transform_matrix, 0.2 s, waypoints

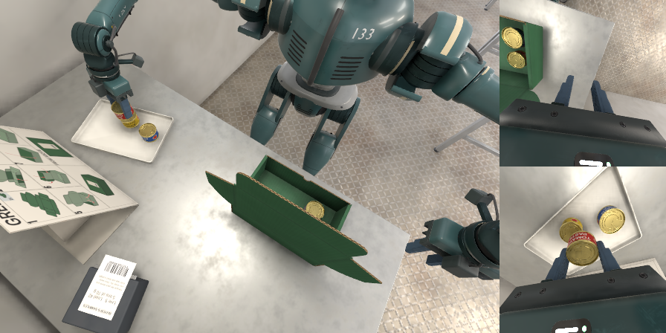R 407 -469 98, 14 -3 -99, 19 98 0, 51. L 423 374 181, 0 0 -100, 8 100 0, 34. Base. Camera 646 51 670, -41 -15 -90, -47 88 6
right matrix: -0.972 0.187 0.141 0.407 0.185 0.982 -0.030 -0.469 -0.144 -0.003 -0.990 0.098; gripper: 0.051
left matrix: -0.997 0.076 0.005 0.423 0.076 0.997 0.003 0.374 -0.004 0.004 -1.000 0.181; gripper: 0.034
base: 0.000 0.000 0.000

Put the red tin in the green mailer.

right matrix: -0.975 0.170 0.142 0.403 0.168 0.985 -0.027 -0.416 -0.144 -0.003 -0.990 0.103; gripper: 0.042
